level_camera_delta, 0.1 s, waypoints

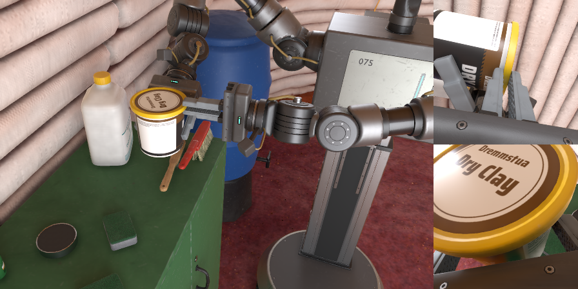R -103 463 693, -24 48 -84, -96 0 28, 96. L -42 395 673, -97 0 23, 0 -100 0, 8. Camera 768, 2 59 81, 100 -3 0

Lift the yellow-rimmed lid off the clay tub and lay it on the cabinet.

R500499500500500500492 L500498501500500500497
